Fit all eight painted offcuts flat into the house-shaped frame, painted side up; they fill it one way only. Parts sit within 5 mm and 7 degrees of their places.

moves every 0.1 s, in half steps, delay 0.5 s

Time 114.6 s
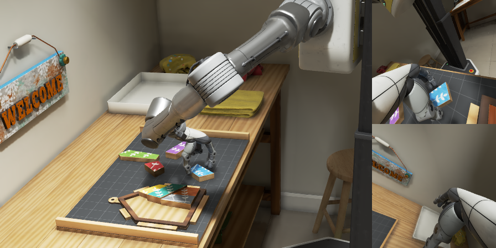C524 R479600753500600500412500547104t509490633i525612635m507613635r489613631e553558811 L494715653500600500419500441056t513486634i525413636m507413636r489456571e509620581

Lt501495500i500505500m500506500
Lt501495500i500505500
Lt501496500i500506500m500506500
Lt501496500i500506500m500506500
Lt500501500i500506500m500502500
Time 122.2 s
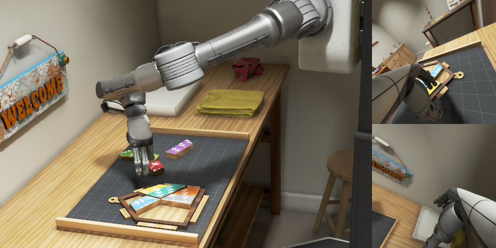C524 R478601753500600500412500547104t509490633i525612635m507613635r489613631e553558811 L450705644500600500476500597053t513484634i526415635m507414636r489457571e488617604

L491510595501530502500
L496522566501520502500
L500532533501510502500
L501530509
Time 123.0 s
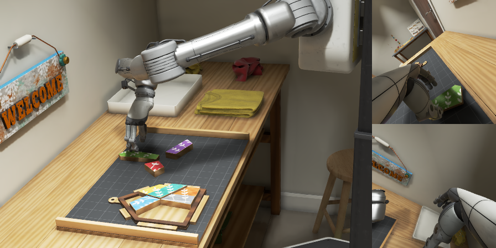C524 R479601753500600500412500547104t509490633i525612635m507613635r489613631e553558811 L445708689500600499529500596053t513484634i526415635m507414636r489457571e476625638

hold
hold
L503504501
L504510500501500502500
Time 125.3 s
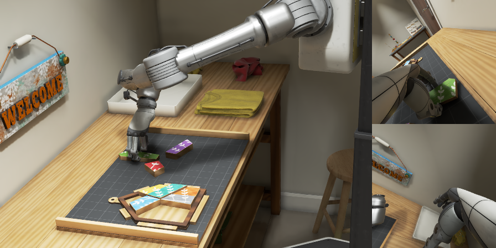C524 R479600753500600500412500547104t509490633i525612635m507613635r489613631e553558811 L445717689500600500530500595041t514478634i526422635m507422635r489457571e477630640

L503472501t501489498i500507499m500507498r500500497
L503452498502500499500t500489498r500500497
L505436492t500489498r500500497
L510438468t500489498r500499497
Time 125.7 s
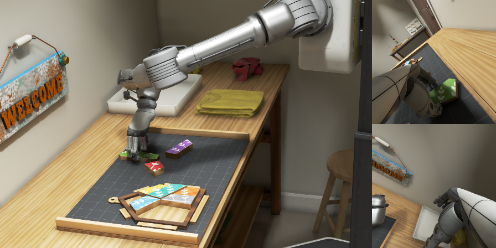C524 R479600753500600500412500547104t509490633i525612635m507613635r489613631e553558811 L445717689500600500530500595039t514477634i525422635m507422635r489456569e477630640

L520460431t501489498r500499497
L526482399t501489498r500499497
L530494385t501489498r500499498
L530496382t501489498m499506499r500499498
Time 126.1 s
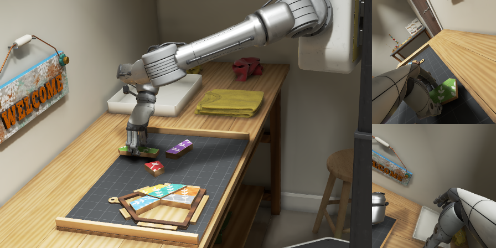C524 R478601753500600500412500547104t509490633i525612635m507613635r489613631e553558811 L445711689500600501530499595037t514477634i526423635m507423635r489456566e476627639

L530498382t501489498r500498499
L530498382t501489498
L531498384t501489498
L531496384t501489498
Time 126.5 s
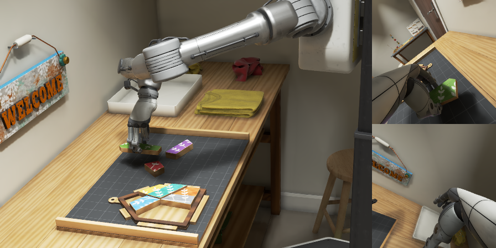C524 R479600753500600500412500547104t509490633i525612635m507613635r489613631e553558811 L449704673500600501530499595037t514477634i526423635m507423635r489455562e478619625

L532496381t501489498
L532496381t501489498
L532498381t501489498
L530496385t501489498
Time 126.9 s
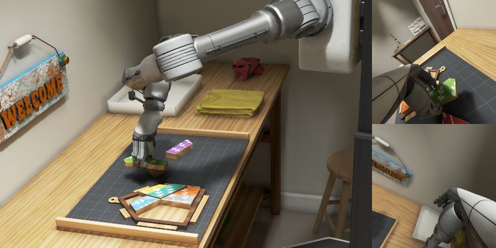C524 R479600753500600500412500547104t509490633i525612635m507613635r489613631e553558811 L455704647500600501530499595037t514477634i526423635m506423635r489453560e487612604

L528496390t501488498
L525502404t501488498
L521512424t501489498
L515520448497498499500t501489498
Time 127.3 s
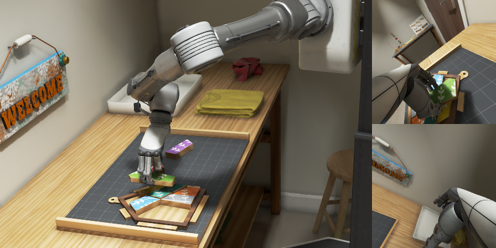C524 R479600753500600500412500547104t509490633i525612635m507613635r489613631e553558811 L461704622500600501530499595038t514477634i526423635m506423635r489453560e499602588

L510528478t501488498
L504524495t501488498
Lt501488498
Lt501488498
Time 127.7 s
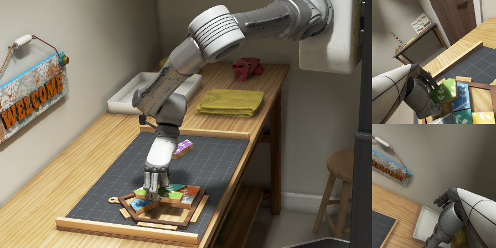C524 R479600753500600500412500547104t509490633i525612635m507613635r489613631e553558811 L466704600500600501530499595037t514477634i526423635m506423635r489453560e510591579

Lt501488498
Lt501488498
Lt501488498
Lt501488498
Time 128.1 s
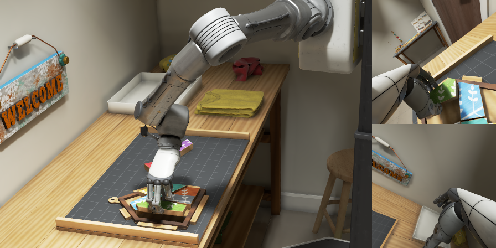C524 R478601753500600500412500547104t509490633i525612635m507613635r489613631e553558811 L468710595501600500529500596037t514477634i526423635m506423635r489453560e511593578

Lt501488498
L503498501t500488498
L502502499501502502500t500488498
L501506497t500488498
L502508499t500488498
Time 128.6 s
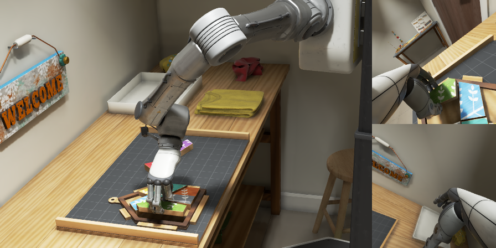C524 R479600753500600500412500547104t509490633i525612635m507613635r489613631e553558811 L468710595500600500529500596037t514477634i526423635m506423635r489453560e511593578

L503508501t500488498
L503506501t500488498
L503506501t500488498
L501504502t500488498m500506498
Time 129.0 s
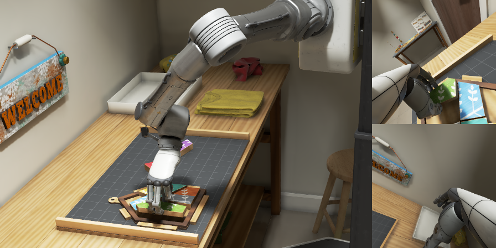C524 R479600753500600500412500547104t509490633i525612635m507613635r489613631e553558811 L467710595500600501530499595038t514477634i526423635m506423635r489453560e511593578

L500502504500502500500t500488498
L500502504t500488498
L501502502t500488498
L503502501t500488498
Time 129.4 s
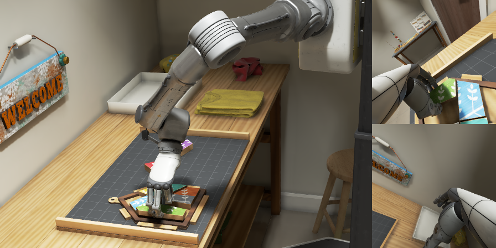C524 R479601753500600500412500547104t509490633i525612635m507613635r489613631e553558811 L467713594500600501530499595038t514477634i526423635m506423635r489453560e511594578

L503502501t500488498
L502500499t500488498
L502498496t500488498
Lt500488498
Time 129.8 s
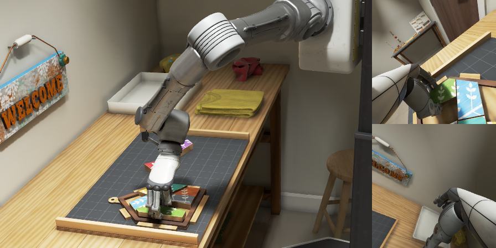C524 R479600753500600500412500547104t509490633i525612635m507613635r489613631e553558811 L467714595500600501531499595037t514477634i526423635m507423635r489453560e510596579

Lt500488498
Lt500488498
Lt500488498
Lt500491499i499504500m500504499
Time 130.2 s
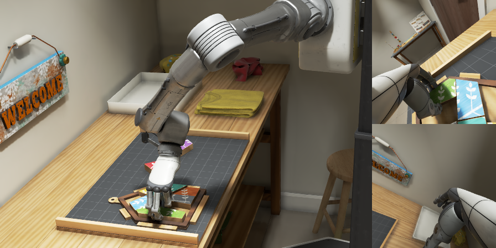C524 R479600753500600500412500547104t509490633i525612635m507613635r489613631e553558811 L467715595500600501531499595038t514477634i526424635m507423635r489453560e510596579

L503498501t500497500i500501500m500501500
L503500501t500501500i500499500m500499500
hold
Li500499500m500499500
Lt500501500i500499500m500499500
Lt500503500i500496500m500497500
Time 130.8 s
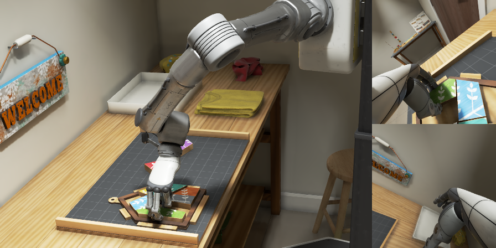C524 R479600753500600500412500547104t509490633i525612635m507613635r489613631e553558811 L467715594500600501531499595038t514478634i526423636m507423635r489453560e510596579

Lt499506500i500492500m500493500r500501503
L503492501t499504500m500493500r500503506
L501478502498500501500r500503507
L501462506r500502507
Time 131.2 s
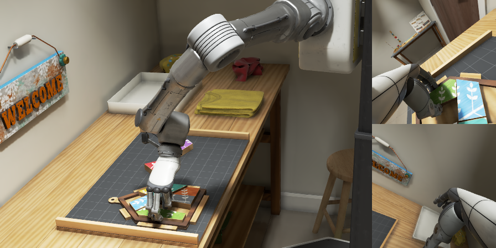C524 R479600753500600500412500547104t509490633i525612635m507613635r489613631e553558811 L467715594500600501531499595041t514479634i526422636m507422635r489453560e510596579

L501452528498506501500
L497454556500514500500r500500503
L492470590500524500500
L491488614500532500500
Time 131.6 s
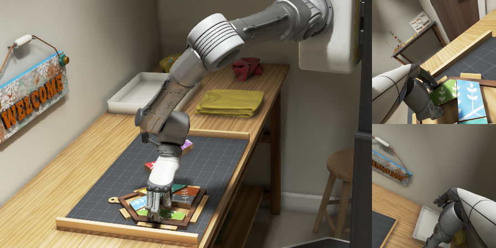C524 R479601753500600500412500547104t509490633i525612635m507613635r489613631e553558811 L467714594500600500531500595053t513484634i526415636m507415636r489455565e510596579

L488498625500538500500
L488500628500538500500
Re496504498 L489500630500538500500e447544547
L490498628500538500500e446542553
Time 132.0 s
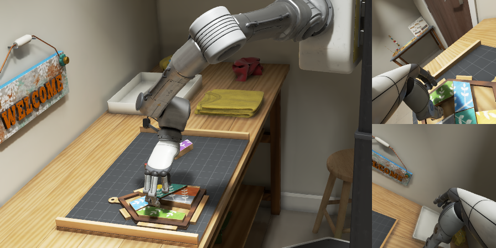C524 R479600753500600500412500547104t509490633i525612635m507613635r489613631e553558811 L466705602499600500537500593054t513484634i526414636m507414636r489457571e511592578

L489496627501538502500e449540558
L492498623501536502500
L492504609500530500500
L494512589500524500500
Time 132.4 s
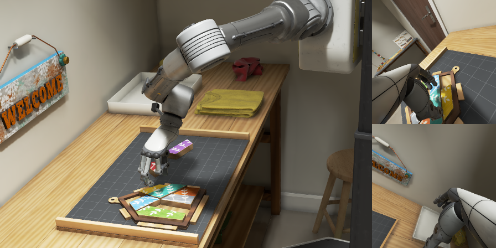C524 R478601753500600500412500547104t509490633i525612635m507613635r489613631e553558811 L463705629500600500561500579054t513484634i526414636m507414636r489457571e503600584

L496524554503514501500
L500530523503506501500
L503522505
hold
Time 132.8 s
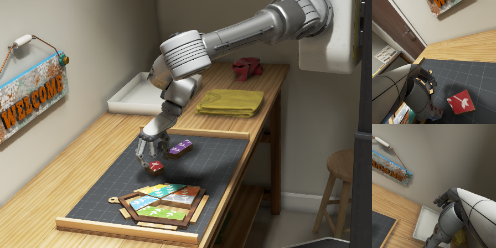C524 R479600753500600500412500547104t509490633i525612635m507613635r489613631e553558811 L461705655500600499580501560054t513484634i526414636m507414636r489457571e492608596

hold
hold
L503504501500502500500
L503512501
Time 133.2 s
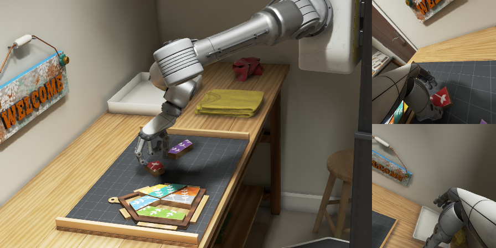C524 R478601753500600500412500547104t509490633i525612635m507613635r489613631e553558811 L460710665500600500585500553054t513484634i526414636m507414636r489457571e487615604

L504514500
L502514499
L502514499
L503512501
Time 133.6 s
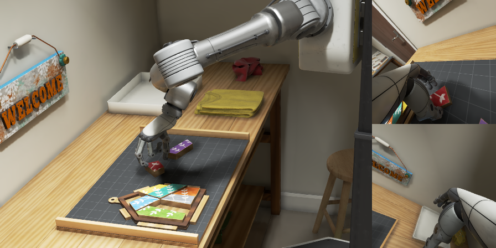C524 R479600753500600500412500547104t509490633i525612635m507613635r489613631e553558811 L460711665500600500585500553054t513484634i526414636m507414636r489457571e487616605

hold
hold
hold
Lt501496500i500504500m500504500
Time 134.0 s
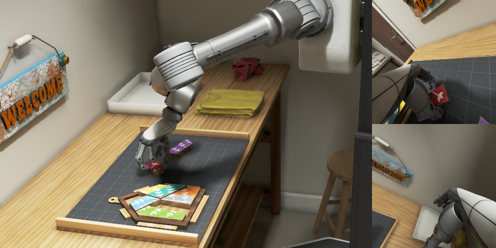C524 R479600753500600500412500547104t509490633i525612635m507613635r489613631e553558811 L460715665500600500585500552054t513484634i526414636m507414636r489457571e487618605

Lt501495500i500505500m500505500
Lt501495500i500505500m500505500
Lt501495500i500506500m500505500
Lt501496500i500506500m500505500
Lt501496500i500506500m500505500
Lt500497499i500502499m500501499
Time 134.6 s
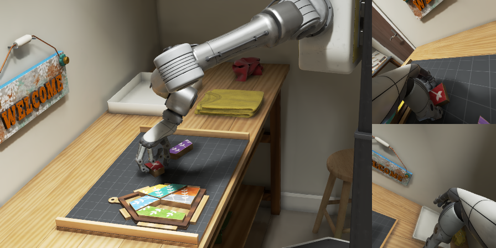C524 R479600753500600500412500547104t509490633i525612635m507613635r489613631e553558811 L460716665500600500585500552052t513483634i526415636m507415636r489457571e487619605

Lt501492498i499503499m500502499r500500499
Lt501487498i499504499m500504499r500500497
Lt501487498i499506499m500505499
L503488501t501488498i499507499m500506498r500500497
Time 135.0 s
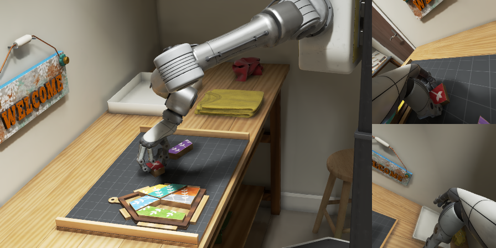C524 R479600753500600500412500547104t509490633i525612635m507613635r489613631e553558811 L460716665500600500585500552041t514479634i526422636m507421636r489457571e487619605

L503470501t501489498r500500497
L501454497500492500500t501489498r500500497
L499442487500478500500t501488498r500499497
L494448471500460500500t501488498r500499497
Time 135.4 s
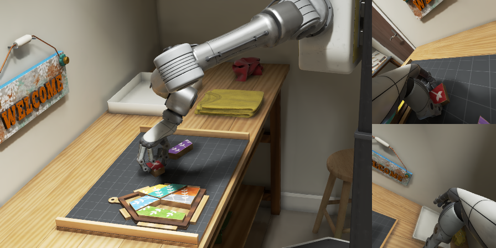C524 R479600753500600500412500547104t509490633i525612635m507613635r489613631e553558811 L460716665500600500585500552039t514477634i526422636m507422636r489456569e487619605

L489468452500442500500t501488498r500499497
L483488438500432500500t501488498r500499497
L483496431497428499500t501488498
L483498431497426499500t500488498r500499498
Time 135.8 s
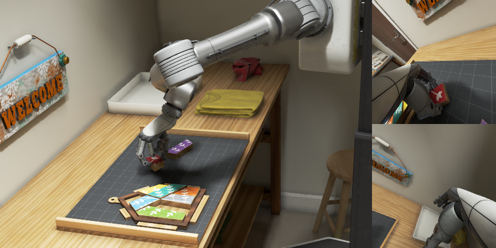C524 R479600753500600500412500547104t509490633i525612635m507613635r489613631e553558811 L460711665500600500584500554039t514477634i526422636m507422635r489456566e487616604

L483498431500426500500t500488498r500499499
L482498429500426500500t500488498
L482496429498426501500t500488498
L483498431498428501500t500488498
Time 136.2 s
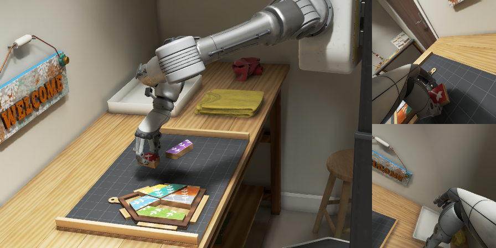C524 R479600753500600500412500547104t509490633i525612635m507613635r489613631e553558811 L457704653500600501552500585039t514477634i526422636m507422635r489455561e488613602

L485498434500432500500t500488498
L485500438500438500500t500488498
L486500443498448501500t500488498
L491508456498464501500t500488498
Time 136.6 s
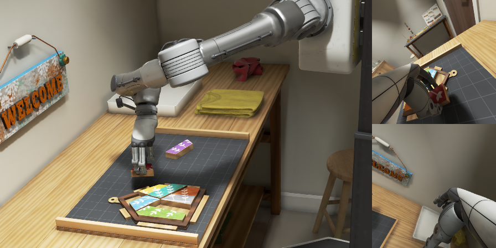C524 R479600753500600500412500547104t509490633i525612635m507613635r489613631e553558811 L452704638500600500499500600039t514477634i526422636m507422635r489454560e490614599

L495518473500480500500t500488498
L499518487500492500500t500488498
Lt500488498
L503500501t500488498i500506499
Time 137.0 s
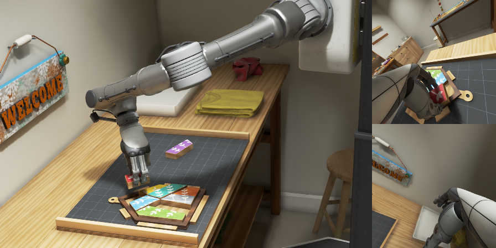C524 R479600753500600500412500547104t509490633i525612635m507613635r489613631e553558811 L448704624500600500452500588039t514477634i526422636m507422635r489454560e492615597

Lt500488498
Lt500488498
Lt500488498
Lt500488498
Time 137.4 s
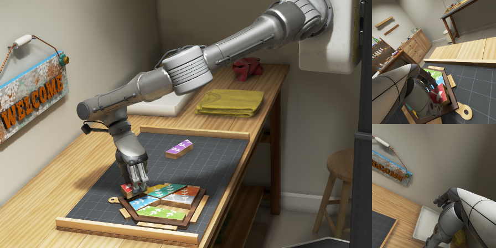C524 R479600753500600500412500547104t509490633i525612635m507613635r489613631e553558811 L447707619500600500441500581039t514477634i526422636m507422635r489454560e493618597

L503500501t500488498
L504506500t500488498
L504510500t500488498
L503510501503500501500t500488498
L503508501t500488498
L503506501500500500500t500488498
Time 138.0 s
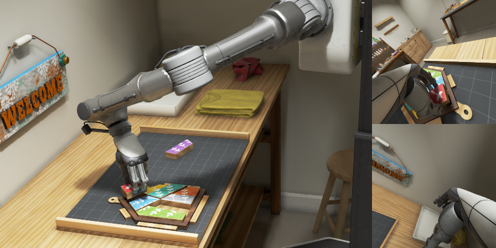C524 R479600753500600500412500547104t509490633i525612635m507613635r489613631e553558811 L447708619500600499441500581039t514477634i526423636m507422635r489454560e493618597

L506504501t500488498
L512502500t500488498
L513500499500498500500t500488498
Lt500488498
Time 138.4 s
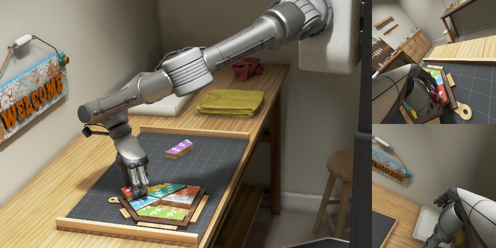C524 R479600753500600500412500547104t509490633i525612635m507613635r489613631e553558811 L447710619500600500441500581039t514477634i526423636m507422635r489454560e493619597

Lt500488498
Lt500488498m499505499
Lt500488498
Lt500494499i499503499m500503499
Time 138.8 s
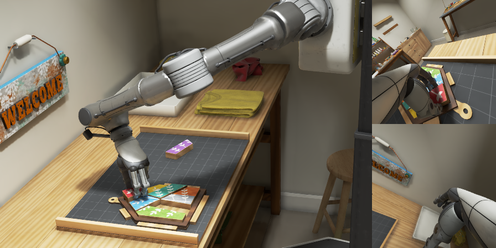C524 R478601753500600500412500547104t509490633i525612635m507613635r489613631e553558811 L448712619500600500441500581039t514477634i526423636m507422635r489454560e493620597

L503498501t500501500i500501500m501500500
Li500499500
Lm500499500
L503498501t500500499i500499500m500499500
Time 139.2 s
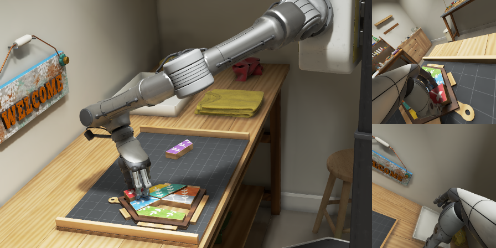C524 R479600753500600500412500547104t509490633i525612635m507613635r489613631e553558811 L448712619500600500440500580039t514477634i526423636m507422635r489454560e493620597

Lt500501500i500498500m500498500
Lt499505500i500495500m500495500
L503496501t499504500i500495500r500502505
L504486502r500501506
